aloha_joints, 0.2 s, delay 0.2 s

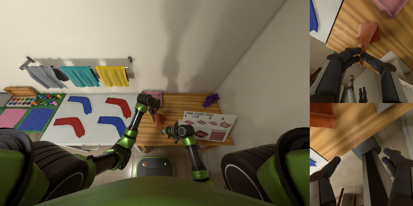R joints -11 -27 124 33 -74 129, 308 -110 201, -6 4 -100, -49 -87 0, 101, tips 0 -60 145, 12 59 147, -12 57 147. L joints -22 7 104 24 -79 144, 501 0 267, 0 0 -100, 50 -87 0, 0, tips 0 8 142, 12 -8 144, -12 -9 145. Torso joints 807. Base. Head 0 57. Camera 102 -1 1020, 54 0 -84, 0 -100 0
[-0.392, 0.121, 1.822, 0.413, -1.372, 2.519, 0.00, 0.000, 0.008, 0.142, 0.012, -0.008, 0.144, -0.012, -0.009, 0.145, -0.193, -0.463, 2.164, 0.582, -1.297, 2.255, 0.80, 0.000, -0.060, 0.145, 0.012, 0.059, 0.147, -0.012, 0.057, 0.147, 0.807, 0.000, 0.000, 0.000, -0.001, 1.002]

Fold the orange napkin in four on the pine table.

[-0.392, 0.120, 1.823, 0.413, -1.373, 2.520, 0.00, 0.000, -0.006, 0.135, 0.012, 0.002, 0.139, -0.012, 0.003, 0.139, -0.080, -0.303, 1.897, 0.605, -1.188, 2.342, 0.69, 0.000, -0.052, 0.145, 0.012, 0.051, 0.147, -0.012, 0.050, 0.147, 0.807, 0.000, 0.000, 0.000, 0.000, 1.002]
